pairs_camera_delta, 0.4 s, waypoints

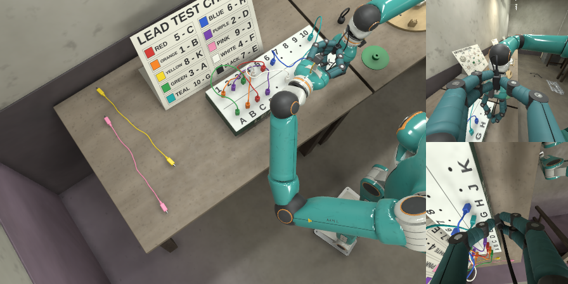R 365 -230 1356, -26 49 84, 48 81 -33, 5, tips 0 -11 145, 12 12 147, -12 10 146. L 330 -249 1136, 65 -67 37, 76 62 -21, 9, tips 0 12 143, 12 -14 146, -12 -13 145. Base. Camera 1351, 0 -32 -95

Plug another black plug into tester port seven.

R: position x=-30 y=-33 z=-24 rotation rx=+0.4 ry=+1.5 rz=-1.4 grip=-5 thumb thumb_x=+0 thumb_y=+10 thumb_z=-4 index index_x=+0 index_y=-13 index_z=-5 middle middle_x=+0 middle_y=-6 middle_z=-3 | L: position x=-12 y=+21 z=+31 rotation rx=-0.6 ry=-4.5 rz=-13.4 grip=-9 thumb thumb_x=+0 thumb_y=-12 thumb_z=-5 index index_x=+0 index_y=+10 index_z=-4 middle middle_x=+0 middle_y=+9 middle_z=-4
